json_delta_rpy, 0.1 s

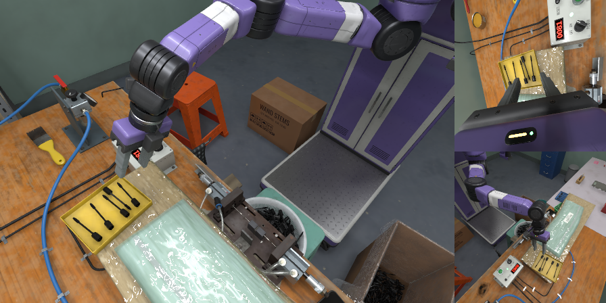R 1037 -194 230, 32 -20 -92, -95 -10 -31, 50. Camera 1148 213 724, -47 -45 -76, -73 69 4

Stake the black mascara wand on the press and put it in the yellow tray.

{"done": true}
